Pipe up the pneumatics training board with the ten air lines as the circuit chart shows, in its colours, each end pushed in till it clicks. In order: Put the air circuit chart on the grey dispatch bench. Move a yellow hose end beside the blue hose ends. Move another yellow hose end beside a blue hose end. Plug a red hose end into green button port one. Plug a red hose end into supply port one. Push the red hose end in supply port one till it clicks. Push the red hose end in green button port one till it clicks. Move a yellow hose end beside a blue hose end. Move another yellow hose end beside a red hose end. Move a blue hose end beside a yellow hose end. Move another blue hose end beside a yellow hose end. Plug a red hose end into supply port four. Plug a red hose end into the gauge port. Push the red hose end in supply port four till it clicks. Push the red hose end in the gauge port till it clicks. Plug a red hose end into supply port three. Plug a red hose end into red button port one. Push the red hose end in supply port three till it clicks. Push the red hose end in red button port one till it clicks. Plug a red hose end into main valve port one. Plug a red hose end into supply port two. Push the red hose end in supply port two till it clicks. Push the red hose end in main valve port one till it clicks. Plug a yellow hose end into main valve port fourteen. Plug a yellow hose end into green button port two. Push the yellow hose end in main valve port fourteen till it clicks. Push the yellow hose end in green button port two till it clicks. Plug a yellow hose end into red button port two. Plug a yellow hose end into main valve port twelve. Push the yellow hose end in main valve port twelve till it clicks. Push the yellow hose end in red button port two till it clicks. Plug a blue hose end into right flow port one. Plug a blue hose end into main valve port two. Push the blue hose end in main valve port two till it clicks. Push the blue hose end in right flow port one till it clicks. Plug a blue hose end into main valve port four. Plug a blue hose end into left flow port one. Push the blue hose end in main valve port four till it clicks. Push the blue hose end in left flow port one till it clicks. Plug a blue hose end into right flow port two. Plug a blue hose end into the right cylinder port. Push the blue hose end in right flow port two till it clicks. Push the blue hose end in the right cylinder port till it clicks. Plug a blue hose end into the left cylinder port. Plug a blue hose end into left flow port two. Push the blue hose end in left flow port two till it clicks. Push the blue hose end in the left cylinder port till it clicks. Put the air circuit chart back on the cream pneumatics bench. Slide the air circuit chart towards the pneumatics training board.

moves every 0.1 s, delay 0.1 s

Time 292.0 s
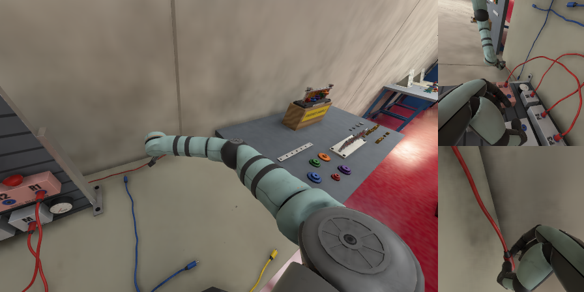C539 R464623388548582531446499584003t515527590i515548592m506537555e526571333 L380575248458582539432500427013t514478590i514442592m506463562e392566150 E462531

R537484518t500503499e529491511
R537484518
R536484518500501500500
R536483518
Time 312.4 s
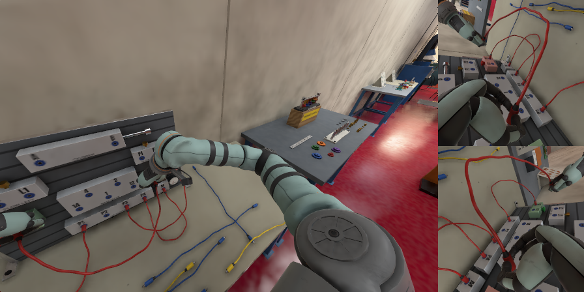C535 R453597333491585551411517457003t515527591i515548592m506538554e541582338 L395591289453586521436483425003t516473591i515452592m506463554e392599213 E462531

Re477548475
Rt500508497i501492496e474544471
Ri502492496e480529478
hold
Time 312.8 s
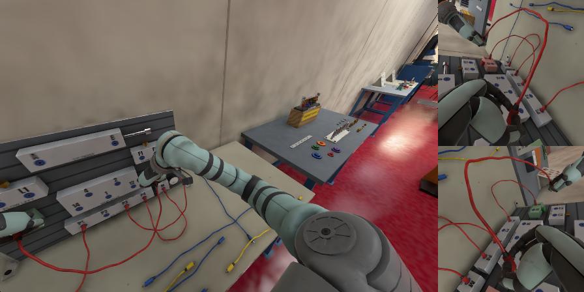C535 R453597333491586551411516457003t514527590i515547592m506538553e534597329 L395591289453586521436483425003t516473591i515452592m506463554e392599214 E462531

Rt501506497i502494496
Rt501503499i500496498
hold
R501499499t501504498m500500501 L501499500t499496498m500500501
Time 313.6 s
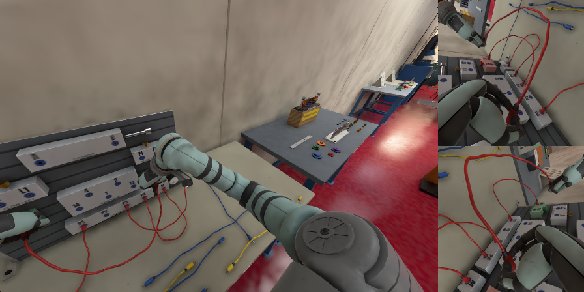C535 R453599334491585552412518457003t515527591i515548592m506538554e533601327 L396595292453586521435483426003t515472590i515452592m506463554e393600214 E462531

R499520505502495501500e505518486 L512528521500505500500t501489495i502510494e524520513
R499522505502494501500e505518485 L514532522500505499500t501488494i502512493e527521514
R499522505502495501500 L514533523500505499500t501486493i501514491m500499499e525518512
R499522506502495501500 L514533523500505500500t502485491i500515489e522514511
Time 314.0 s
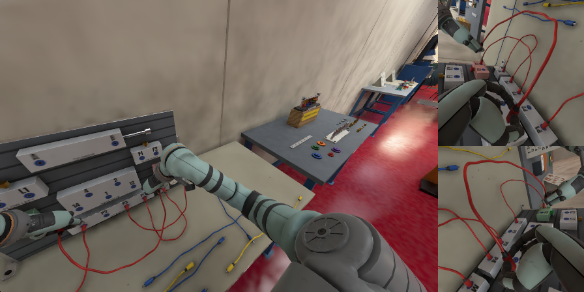C535 R451610337485583554415518450003t515527591i516547592m506538553e535609320 L402610303456587524429483432002t514472590i516452592m506462553e405610220 E462531

R499522505502494501500 L514532523500506500500t503483490i503517488e521511511
R499521505502495501500 L513532523500506500500t503481488i503518486
R497518506502496501500 L509533522500505500500t503481489
R496515508501496501500 L504532521500504500500
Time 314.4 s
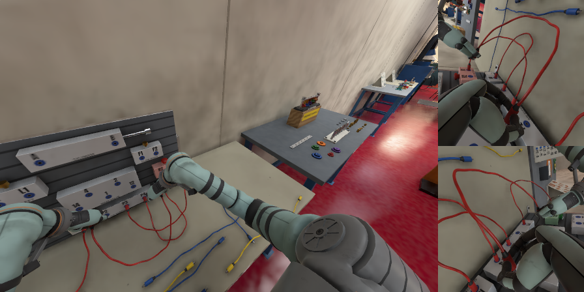C535 R450620340480581555419518444003t515527591i516547592m506538553e538613316 L407625313459587527423483438002t515471590i516452592m506462553e413614225 E462531

R494512509501497501500 L498530519500503500500t503482489
R492509510 L493527517
R492507509 L492524512501501500500
R494505508500499500500t501512494i502489493 L493521507
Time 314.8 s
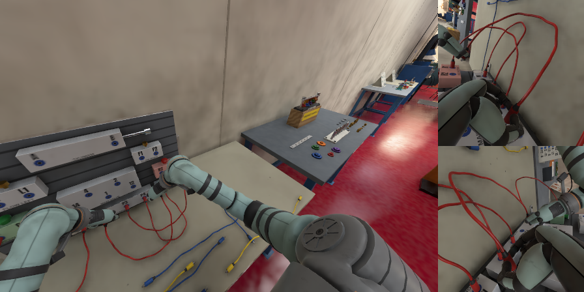C535 R447625344478581555421518442003t515527591i516547592m506538553e537613316 L405637320460587527422482440002t515471590i516452592m506462553e415613228 E462531

R496503506t501510495i501490494 L496515503
R497501503 L499510501
R498499501501500501500 Lt503485492i503516489
L500500499t502490495i502512493m500500499
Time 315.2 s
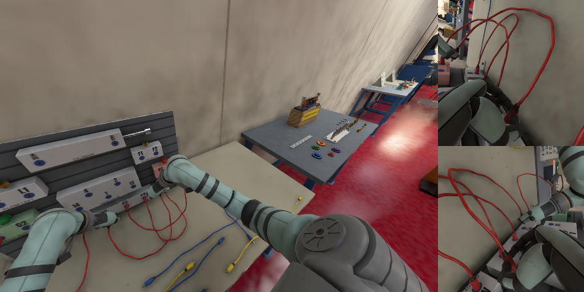C535 R445627347477581554421518441003t515527591i515547592m506538553e535612316 L403644322460587528421483441002t515471590i516452592m506462553e416614228 E462531

R501499499 Lt502492497i502510495
hold
Li501510494
hold
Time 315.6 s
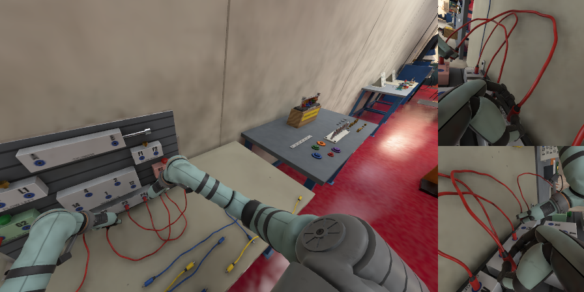C535 R445627347477580555421518441003t515527591i515547592m506538553e535613316 L403644322460587528421483441002t515472591i520453592m506462552e416614228 E462531

R500498499
hold
hold
L499498501496501498500
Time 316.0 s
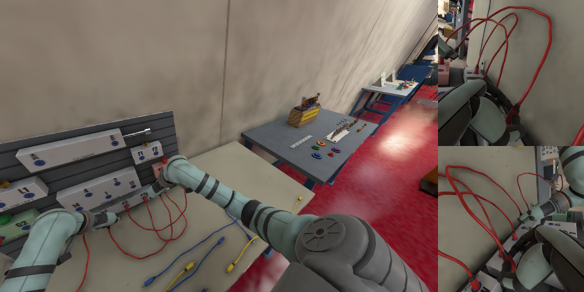C535 R445627347477580555421518441003t515527591i515547592m506538553e535613316 L403644322460587528421483441003t516472591i515452592m506462552e416614228 E462531

L498498504492502495500
R500499499 L496499506490503493500
L495499507490503493500e489473524
L495497507494502496500t501489495m500500501e489477518
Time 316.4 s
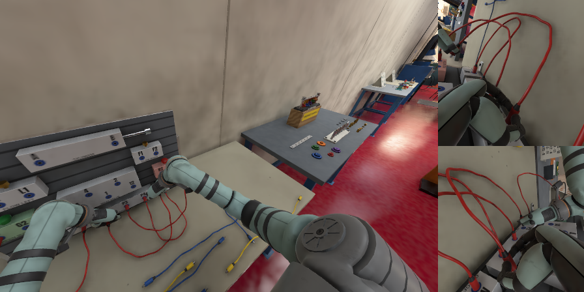C535 R445627346477580555421518441003t515527591i515547592m506538553e535613316 L402645325469594517417482446003t516472591i515452592m506462552e413605237 E462531

L494497505498500499500t501487493i502511492e494485511
L495498504t501488494i502511493e498490508
L495497503t500491495i501509494
L497498503
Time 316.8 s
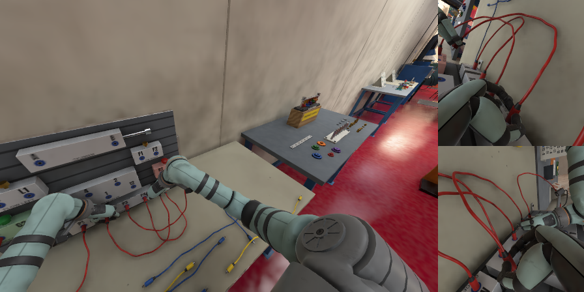C535 R445627346477580555421518441003t515527591i515547592m506538553e535613316 L400645327470594515417482447002t517472591i518453591m506462553e411601240 E462531

L497499503t500489495i500511494
L496498502t500488494i503513492
L497498501t500486493i503515491
Lt500484491i503516489
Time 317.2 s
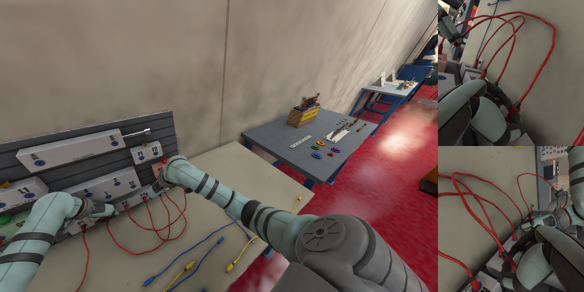C535 R445627347477580555421518441003t515527591i515547592m506538553e535613316 L399645328470594515417482447002t518471590i516452592m506462553e410600242 E462531

Lt500482490i504518488
Lt500483491i504517489
L498498500t500492497i502509496
L499498499t500501500i501500500
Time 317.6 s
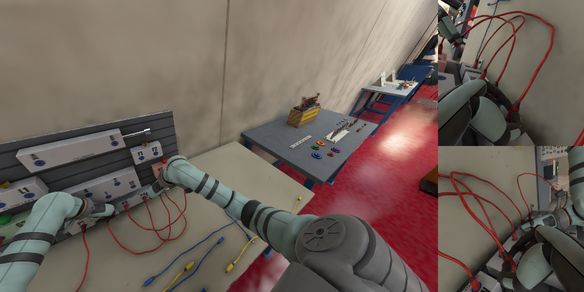C535 R445627347477580555421518441003t515527591i515547592m506538553e535613316 L399645328470594515417482447002t518471590i515451592m506462553e410600242 E462531

L500498499t500502500i500499500
L501499499t499502500i499498500
Lt499502499i499498499
Lt500504501i500496500
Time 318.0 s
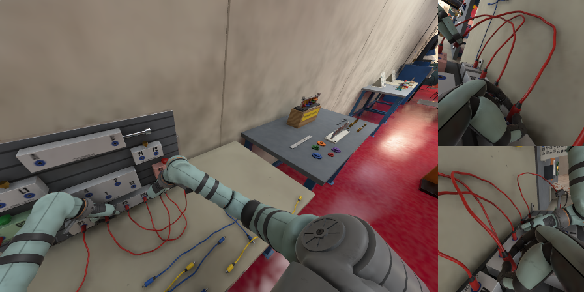C535 R445627346477580555421518441003t515527591i515547592m506538553e535613316 L399645328470594515417482447006t518473590i515449592m506462553e411600241 E462531

L502498497504500500500t498506500i499495500m500501504
L503499494511499500500t497504500i499496500m500502506
L505499491517498500500t497501500m500502506
L506499490521497500500m500500505
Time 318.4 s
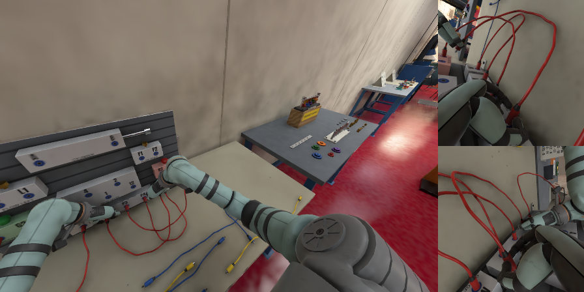C535 R445627346477581555421518441003t515527591i515547592m506538553e535613316 L400645326469592525418488444012t516478590i514445592m506463557e411604236 E462531

L505500491519497500500m500500504
L504500493515498501500
L502499496509499501500
L501499498504500500500
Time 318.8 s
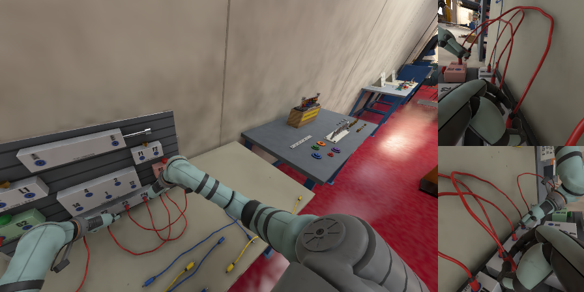C535 R445627347477580555421518441003t515527591i515547592m506538553e535613316 L402644324467582547420502440011t514477591i514444592m506464562e414616222 E462531

hold
hold
L501498498t500499500i500501500
L502498498t500495500i501505500
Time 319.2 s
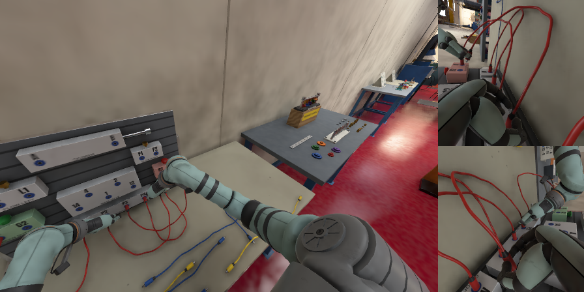C535 R445627346477580555421518441003t515527591i515547592m506538553e535613316 L402645324468582547420503440011t514477591i514444592m506464562e415617221 E462531

L502498499
L501498500i500505500
L500498501i500505500
L499498501t500499500i500505500
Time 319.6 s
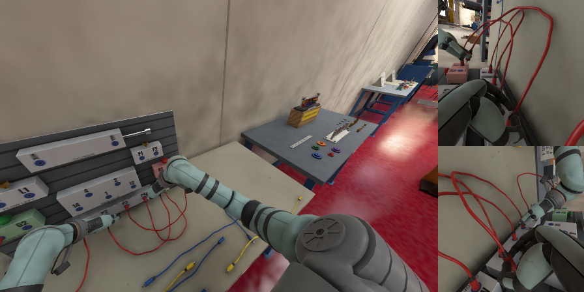C535 R445627347477580555421518441003t515527591i515547592m506538553e535613316 L402645324468582547420503440004t514473591i515450592m506464562e415617222 E462531

L499498501t500498500i501505500
Lt500497500i501505500
L500498501t500500499i500501499
L499498502t500497497i501503497
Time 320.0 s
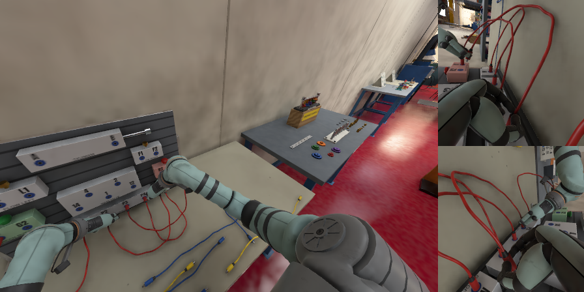C535 R445627347477580555421518441003t515527591i515547592m506538553e535613316 L402644325468582547420503440001t515472591i516454593m506464562e414616223 E462531

L499497502t500494496i501506496m500500497
L500497502t500492496i501507496
L500497502
L499497502m500500497
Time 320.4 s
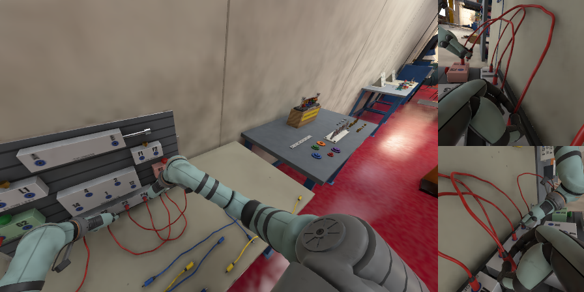C535 R445627347477580555421518441003t515527591i515547592m506538553e535613316 L402644326468582547420503440001t516472590i516454591m506464559e414616223 E462531

hold
L499498501
Lm500500497
hold
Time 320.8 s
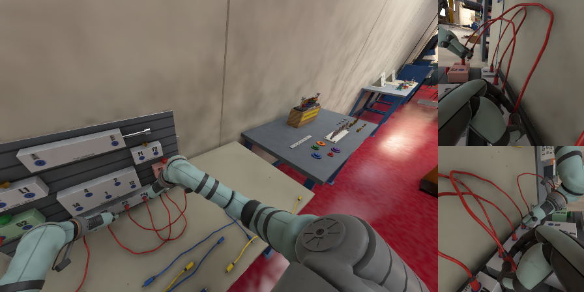C535 R445627347477580555421518441003t515527591i515547592m506538553e535613316 L402644326468582547420503440001t516472590i516454591m506464556e414616223 E462531

hold
L498499501m500499498
L497499502
L495499503
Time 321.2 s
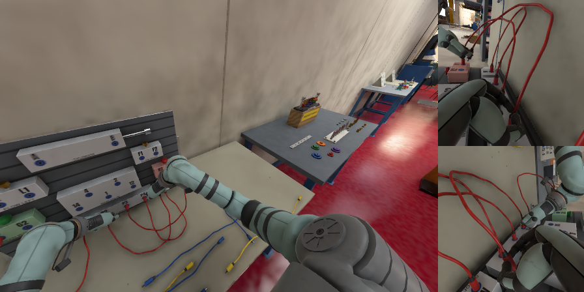C535 R445627347477580555421518441003t515527591i515547592m506538553e535613316 L402644326468582547420503440002t517472590i516454591m506463553e414616224 E462531

L494499504
L493499505
L492499506
L494499505
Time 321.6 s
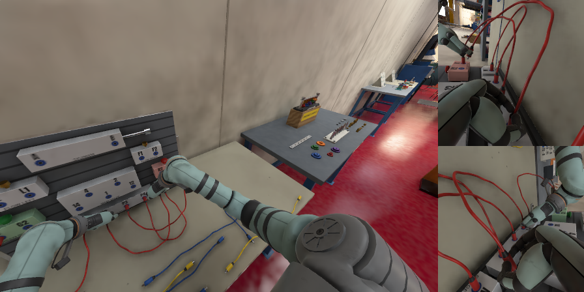C535 R444627347477580555421518441003t515527591i515547592m506538553e534613317 L400644327468582547420503440002t517473590i516455590m506463553e413615225 E462531

hold
hold
hold
L496499502t498493497i501505499
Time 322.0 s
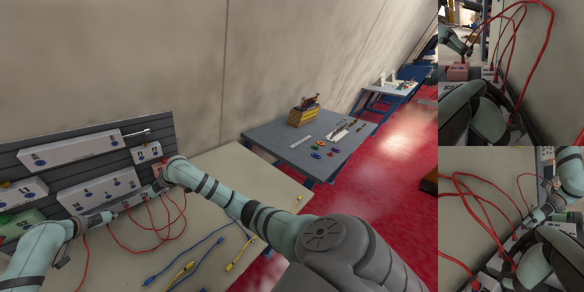C535 R444627347477580555421518441003t515527591i515547592m506538553e534613317 L400644327468582547420503440002t517473590i516455590m506463553e413615226 E462531

L497498501t498497499i500499501m500501504
L499498500t497503501i499492502m500502506
L501498500t497505501i498490502m500500505
L501498500t497506501i498489502m499500505
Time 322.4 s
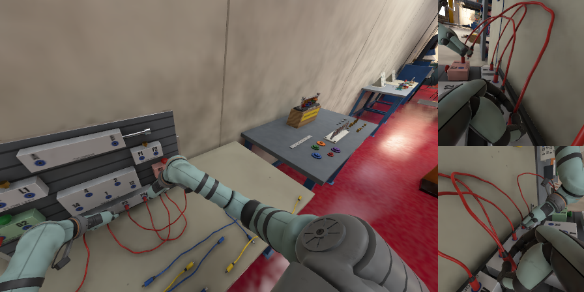C535 R445627347477580555421518441003t515527591i515547592m506538553e535613316 L401644327468582547420503440002t517473590i516451590m506464558e414615224 E462531

R501498499 Lt496506501i499494501m499499504
L501497499t498503500i500498500
L502494497t499500500
L504489495t500499500i500501500
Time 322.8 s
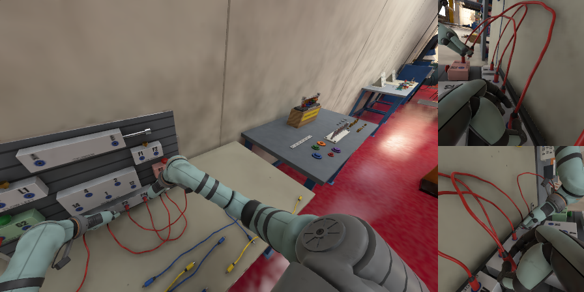C535 R445627346477580555421518441003t515527591i515547592m506538553e535613316 L401643326468582547420503440013t514478591i514443592m505463562e414615224 E462531

L505485494
L504485494
L503489495
L502493497
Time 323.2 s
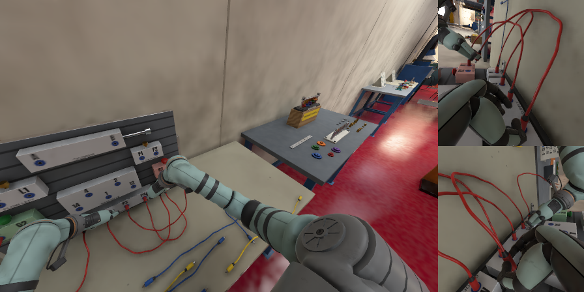C535 R445627347477580555421518441003t515527591i515547592m506538553e535613316 L403638324468582547420503440012t514477591i514444592m505463562e413615222 E462531

hold
hold
hold
L499496495t501501500i500499500
R500498497 L497492490500500501500
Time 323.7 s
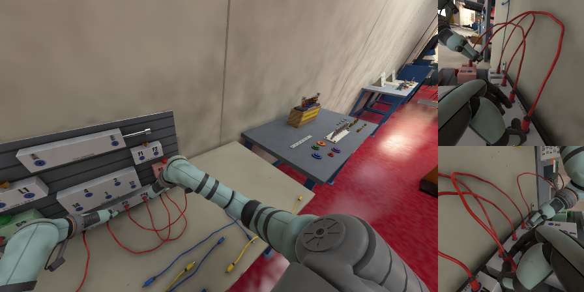C535 R445627347477580555421518441003t515527591i515547592m506538553e535613316 L403637324468582547420503440012t514477591i514444592m505463562e412615221 E462531

R498497492499500499500 L494486483499499502500t500501500
R495497486498500499500 L492482477498499502500e491500487
R491496479497500498500e488502495 L490479472497500503500e489498484
R487495473497500497500e483501494 L489477469497500503500
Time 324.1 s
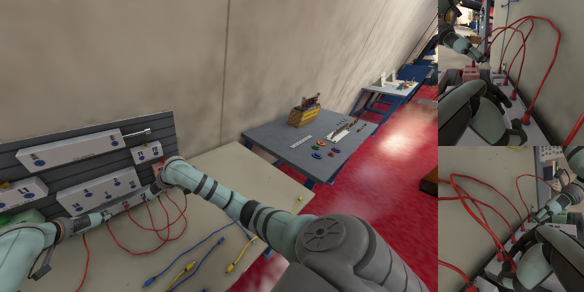C535 R443627342478582553421517441003t515527591i515547592m506538553e532613315 L400631316465582546421500439013t514478591i514443592m505463562e408615215 E462531

R483494472497500497500e479498495 L488475469497500503500
R478494474496500497500 L488475469497500503500
R472494480495500497500 L486476471497500503500
R468494486495500497500 L482476475497500503500
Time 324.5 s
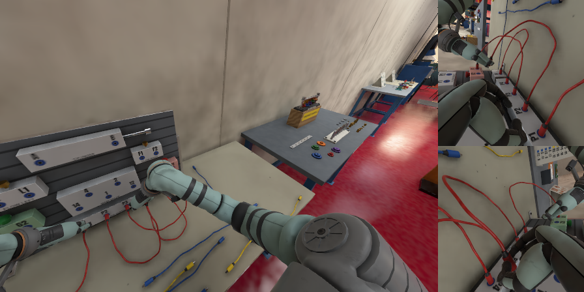C535 R434625331482586548422518440003t515527591i515547592m506538553e521611313 L394621302460582542421493439013t514478591i514443592m505463562e401611206 E462531

R466495491496500497500t501512494i502489493e469478505 L478475482497500503500
R465495494496500498500t502514493i503487492e471470511 L475475487497500504500
R467494496496500498500t502516492i503485490e473467512 L474477492497500503500
R472494497497500498500t502517490i502484488e476469509 L476479496498500503500
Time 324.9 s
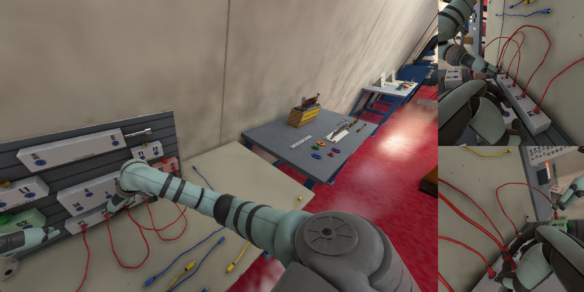C535 R419624327487590543423518439002t515528590i516548592m506538553e508599317 L384611295456581539421486440013t514478591i514443592m505463562e393603203 E462531

R480495498498500499500t502519489i504482487e482476505 L481484497
R488496499498500500500t502520488i504482486e489484502 L489489498499500502500
R496497500 L496494499
Rt502515492i503485490m500500499
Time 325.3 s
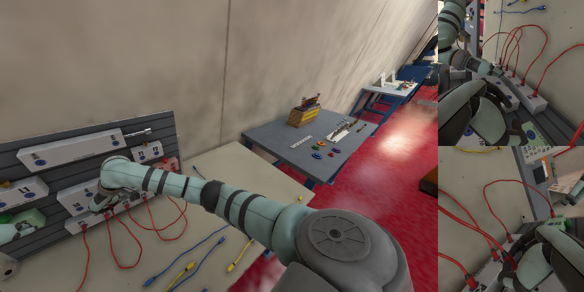C535 R411623326489591540423518438002t514528590i516547592m506538553e503591318 L376605294454580537422483440013t514478591i514443592m505463562e390599204 E462531

R502498500t502511495i502488493m500501499 L502498500
Rt502509496i502490494
hold
Rt501509496
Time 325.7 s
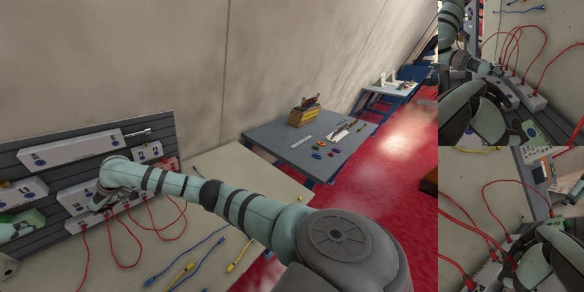C535 R411623327489591540423518438002t515528590i516548592m506538552e503591318 L376605294454580537422483440013t514478591i514443592m505463562e390599204 E462531

hold
R502498501
hold
hold
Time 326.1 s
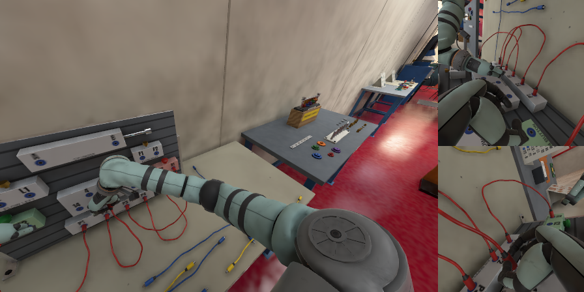C535 R411622327489591540423517438002t514528590i517548592m506538552e503591318 L376605294454580537422483440013t514478591i514443592m505463562e390599204 E462531

hold
R499499503499504500500
R497499506497508499500
R496499507496509498500
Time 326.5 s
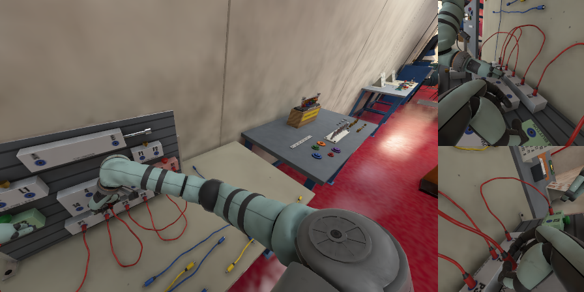C535 R410623328492592538420517443002t514528590i517548592m506538552e502590318 L376605294454580537422483440013t514478591i514443592m505463562e390599204 E462531

R495498508497509498500
R496498508498506499500
R497498506
R498498505
